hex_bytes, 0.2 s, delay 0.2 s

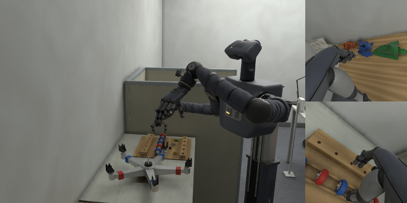R 51 785 2080, 0 100 -1, -99 0 16, 63, tips 15 8 124, 24 86 126, 6 86 126, -10 40 66, -22 39 60. L 74 392 1205, 0 100 0, 90 0 43, 96, tips 15 12 123, 21 -106 124, 4 -106 125, -13 -107 122, -28 -104 102. Base. Camera 1672, 0 26 97, 100 0 0

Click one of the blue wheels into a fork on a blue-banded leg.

7E97F78B880080080057E800800800800800800800800800800800800800800800800800800800800800000800800800800800800800800800800800800800800800800800800
